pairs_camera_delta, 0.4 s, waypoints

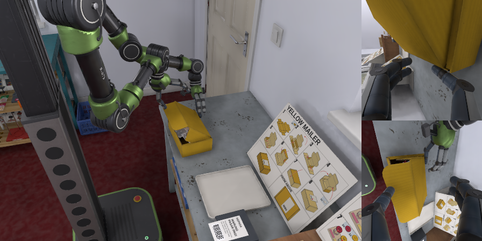R -24 -104 1321, 55 53 65, 78 -61 -17, 114, tips 0 -66 146, 12 64 147, -12 65 147. L 99 -39 1446, 16 92 -35, -6 36 93, 40, tips 0 29 145, 12 -28 147, -12 -28 146. Base. Camera 977, -3 -77 -63

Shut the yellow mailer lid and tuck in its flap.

R: position x=+17 y=+11 z=+22 rotation rx=-1.7 ry=-3.4 rz=+3.8 grip=+12 thumb thumb_x=+0 thumb_y=-9 thumb_z=+0 index index_x=+0 index_y=+10 index_z=+0 middle middle_x=+0 middle_y=+9 middle_z=+0 | L: position x=-3 y=+1 z=-1 grip=+1 thumb thumb_x=+0 thumb_y=+0 thumb_z=+0 index index_x=+0 index_y=+0 index_z=+0 middle middle_x=+0 middle_y=+0 middle_z=+0 | base forward=+0 left=+0 turn_left=+0.0
